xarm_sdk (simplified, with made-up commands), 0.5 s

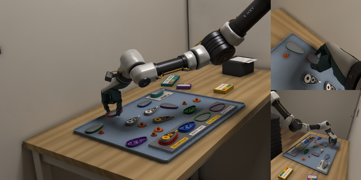R 411 -647 50, 0 0 -100, 18 -98 0, 21, tips 15 21 125, 15 71 126, 6 43 69, -10 40 61, -21 40 55. Base. Camera 1127 418 546, -58 -75 -31, -77 63 -8
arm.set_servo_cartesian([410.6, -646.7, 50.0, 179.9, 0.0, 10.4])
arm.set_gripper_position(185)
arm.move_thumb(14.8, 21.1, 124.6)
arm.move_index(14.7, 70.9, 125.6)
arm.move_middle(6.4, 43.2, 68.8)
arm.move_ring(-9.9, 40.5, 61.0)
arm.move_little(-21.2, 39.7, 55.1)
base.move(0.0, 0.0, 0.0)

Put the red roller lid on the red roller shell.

arm.set_servo_cartesian([406.2, -536.9, 68.8, 180.1, 0.1, 10.4])
arm.set_gripper_position(51)
arm.move_thumb(15.0, 29.9, 123.4)
arm.move_index(15.7, 62.9, 123.6)
arm.move_middle(6.4, 43.2, 65.4)
arm.move_ring(-9.9, 41.5, 57.6)
arm.move_little(-21.5, 41.1, 52.4)
